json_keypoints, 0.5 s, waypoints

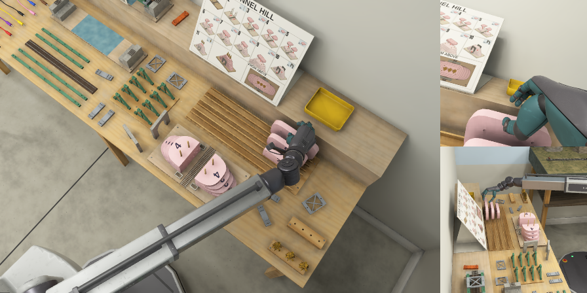R 969 -146 137, 40 42 -81, 91 -12 39, 34, tips 15 23 121, 21 72 123, 4 72 123, -13 72 120, -28 74 108. Base. Camera 381 -296 1386, 27 23 -93, 66 -76 0
{"arm": {"points": [921.1, -196.1, 234.5, 944.7, -143.0, 126.1, 994.2, -149.3, 147.3], "thumb": [15.4, 23.3, 121.5], "index": [20.6, 72.4, 122.6], "middle": [3.8, 72.4, 122.8], "ring": [-12.7, 72.2, 119.6], "little": [-27.8, 74.3, 107.7]}, "base": [0.0, 0.0, 0.000]}

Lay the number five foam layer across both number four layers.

{"arm": {"points": [923.1, -196.7, 201.1, 948.9, -144.8, 93.5, 991.2, -149.7, 111.2], "thumb": [15.4, 27.3, 121.5], "index": [20.6, 69.9, 122.6], "middle": [3.9, 66.0, 122.8], "ring": [-12.7, 64.5, 119.6], "little": [-27.8, 68.5, 107.8]}, "base": [0.0, -0.1, 0.000]}
